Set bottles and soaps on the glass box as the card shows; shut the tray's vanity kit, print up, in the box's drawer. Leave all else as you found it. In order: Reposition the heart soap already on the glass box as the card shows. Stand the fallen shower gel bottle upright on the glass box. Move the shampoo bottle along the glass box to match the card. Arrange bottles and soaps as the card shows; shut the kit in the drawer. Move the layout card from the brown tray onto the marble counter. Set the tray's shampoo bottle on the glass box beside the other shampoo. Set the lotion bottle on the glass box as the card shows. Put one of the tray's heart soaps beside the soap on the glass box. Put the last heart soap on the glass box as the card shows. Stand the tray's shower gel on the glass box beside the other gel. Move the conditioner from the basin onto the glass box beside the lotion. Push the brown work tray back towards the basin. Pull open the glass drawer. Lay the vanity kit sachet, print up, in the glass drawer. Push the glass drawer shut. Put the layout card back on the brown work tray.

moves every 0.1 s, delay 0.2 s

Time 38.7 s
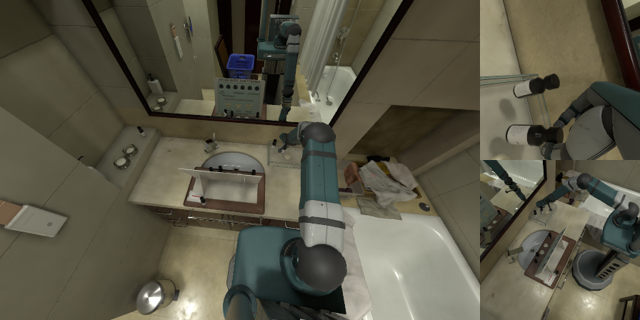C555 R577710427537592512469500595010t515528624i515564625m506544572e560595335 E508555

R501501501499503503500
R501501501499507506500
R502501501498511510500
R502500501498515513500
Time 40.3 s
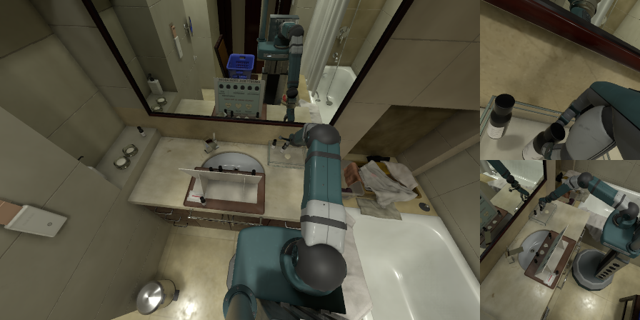C555 R578711426476595517556500583010t515528624i515564625m506544572e565595335 E508555

R502503496515517514500
R501503496516516514500t499501500
R500503497515513512500
R501503497514510510500
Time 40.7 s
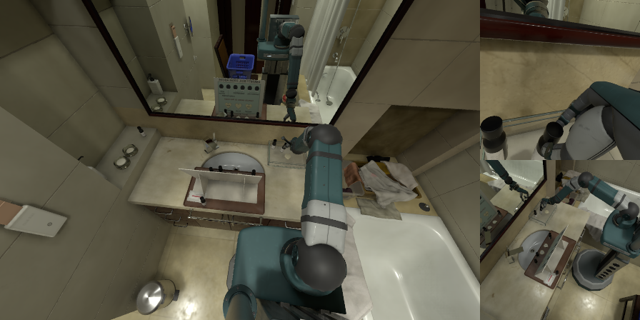C555 R578711426464583543576499565010t515528624i515564625m506544572e566597335 E508555

R501501497510507507500t500501500
R501497498506504504500
R502487498503502502500t501501500
R502479502
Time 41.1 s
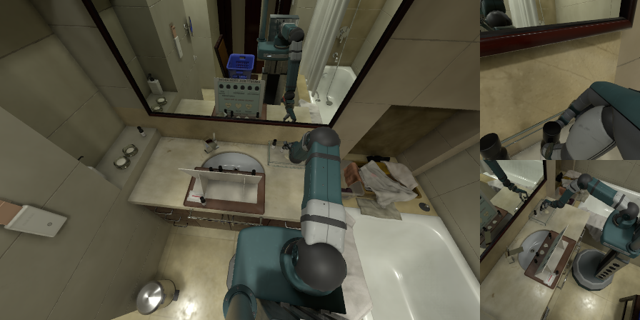C555 R579711425461569561584500554010t514528624i515564625m506544572e566600335 E508555

R498478520500499500500
R492486536499497500500
R485498539499496500500
R482508530500496500500
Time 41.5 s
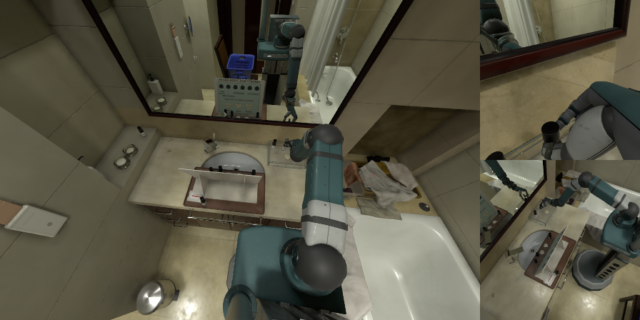C555 R578703431460567562584500554010t515528624i515564625m506544572e564597335 E508555

R483513514501497500500
R487514502501498500500
R493509498500499500500
hold
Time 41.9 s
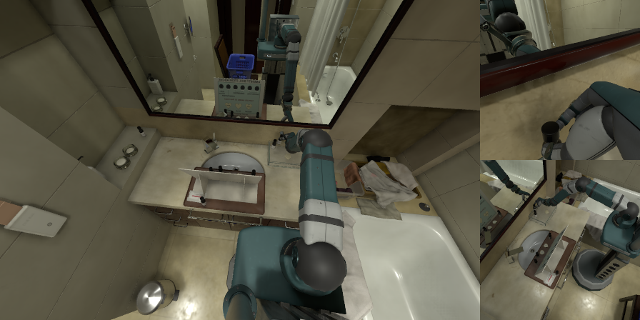C555 R571707440458568560582500558010t515528624i515564625m506544572e561605337 E508555

hold
R500500499
hold
R502497497
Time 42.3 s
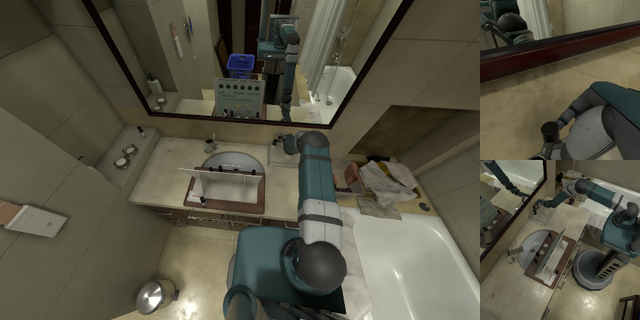C555 R570708440457568560581500558010t515528624i515564625m506544572e561605337 E508555

R504493493500501500500
R507486486
R511479480500502500500
R514479475500503500500
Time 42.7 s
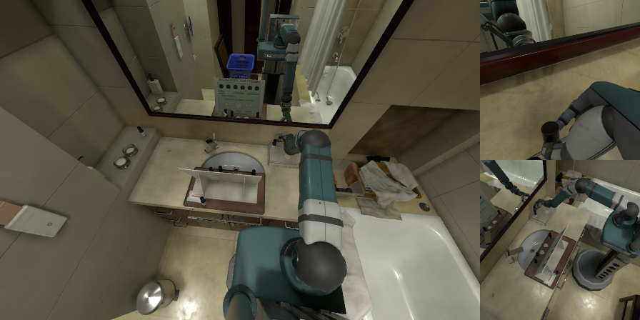C555 R571707438458568560582500557010t515528624i515564625m506544572e562601336 E508555

R515484473500503500500
R511499479500503500500
R507516488
R502525495
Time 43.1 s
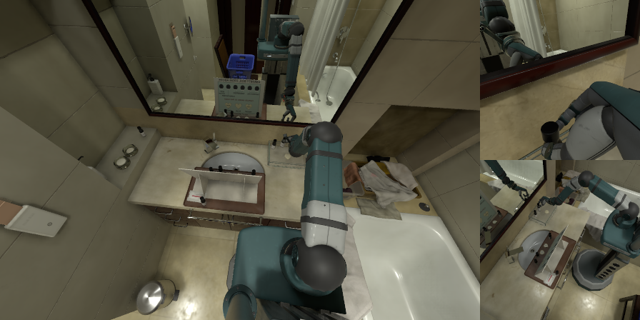C555 R577700427461568562584500554010t515528624i515564625m506544572e565591334 E508555

R500522499
R500513500
hold
hold
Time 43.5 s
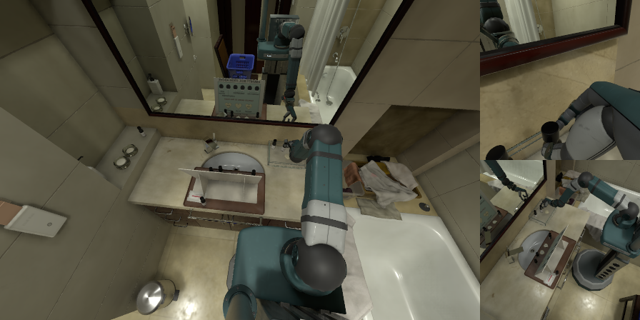C555 R578708426461568562585500553010t515528624i515564625m506544572e566598335 E508555

hold
R500500500
hold
hold
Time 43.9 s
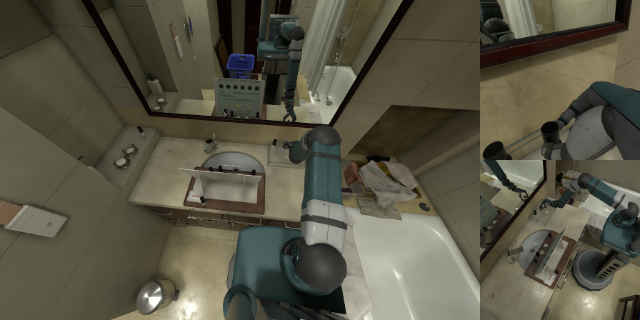C555 R578708426461568562585500553010t515528624i515564625m506544572e566598335 E508555

R501499499498499499500
R502499498496498497500
R502500498495497497500
R501502499495498497500
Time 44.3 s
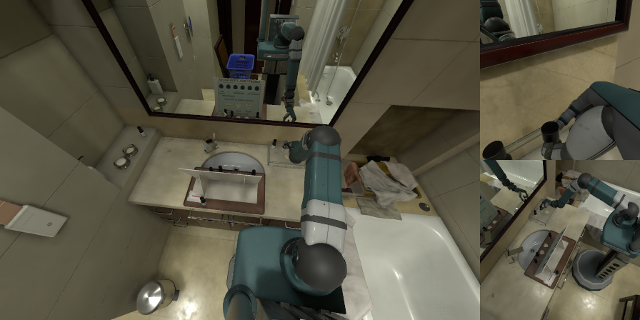C555 R578708425461570560584500554010t515528624i515564625m506544572e566597335 E508555

R500503500497498498500
R499504501
R498503501
hold
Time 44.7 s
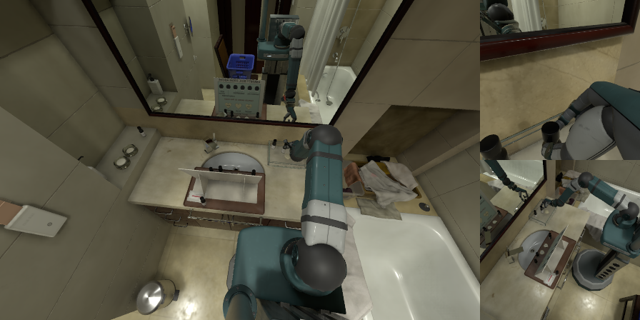C555 R579710425462574556582500557010t515528624i515564625m506544572e566597335 E508555

R500500500
hold
hold
R500500500498499499500
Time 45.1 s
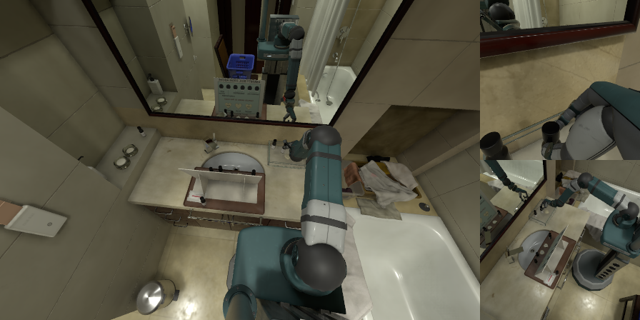C555 R578710425462574556582500557010t515528624i515564625m506544572e566597335 E508555

R500500500497498498500
R500500501495496496500
R500500502494495495500
R499499501494496496500
